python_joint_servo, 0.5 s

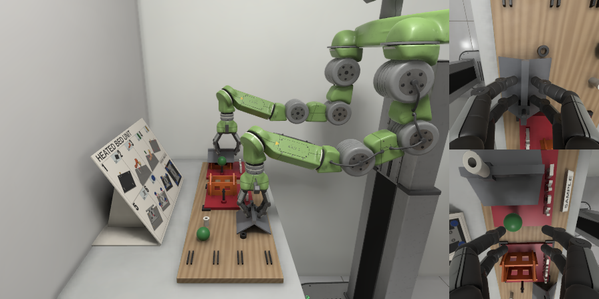R joints 4 1 78 30 127 140 -56, 557 -233 156, 0 0 -100, -100 3 0, 59, tips 18 -38 147, 18 37 147, -18 38 147, -18 -38 147. L joints -6 -20 72 53 50 -134 -127, 481 158 74, 0 0 -100, 100 -5 0, 21, tips 18 18 146, 18 -18 147, -18 -18 147, -18 18 147. Torso joints 801. Base. Camera 596 977 582, -2 -94 -33, -100 2 -1
right.servo_j([0.075, 0.021, 1.355, 0.524, 2.208, 2.436, -0.975])
right.gripper.move(0.059)
right.move_thumb(0.018, -0.038, 0.147)
right.move_index(0.018, 0.037, 0.147)
right.move_middle(-0.018, 0.038, 0.147)
right.move_ring(-0.018, -0.038, 0.147)
left.servo_j([-0.098, -0.348, 1.265, 0.932, 0.871, -2.346, -2.223])
left.gripper.move(0.021)
left.move_thumb(0.018, 0.018, 0.146)
left.move_index(0.018, -0.018, 0.147)
left.move_middle(-0.018, -0.018, 0.147)
left.move_ring(-0.018, 0.018, 0.147)
torso.move(0.801)
base.move(0.000, 0.000, 0.000)

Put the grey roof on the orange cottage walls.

right.gripper.move(0.060)
right.move_index(0.018, 0.038, 0.147)
left.servo_j([-0.097, -0.346, 1.254, 0.935, 0.863, -2.335, -2.232])
left.gripper.move(0.000)
left.move_thumb(0.018, 0.010, 0.147)
left.move_index(0.018, -0.010, 0.146)
left.move_middle(-0.018, -0.009, 0.147)
left.move_ring(-0.018, 0.011, 0.146)
